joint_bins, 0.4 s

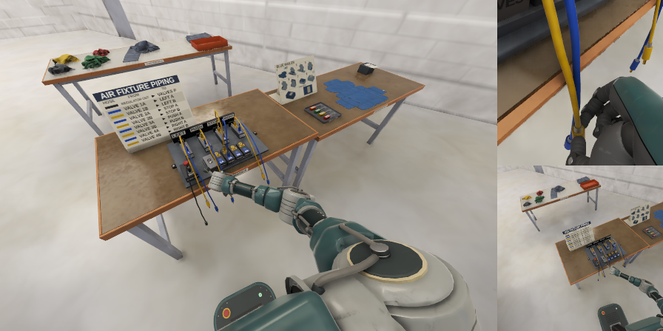R joints 38 18 -61 65 15 -80 112, 573 -113 791, -1 20 -98, 43 -89 -19, 2, tips 17 34 107, 19 58 109, 6 43 67, -10 40 60, -20 39 55. Torso joints 846. Base. Head -23 50. Camera 125 -33 1562, 58 -25 -77, -39 -92 0

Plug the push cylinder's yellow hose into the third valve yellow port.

128 138 127 151 132 114 131 1 128 128 128 128 128 128 128 128 128 128 128 128 128 128 128 128 128 128 128 128 128
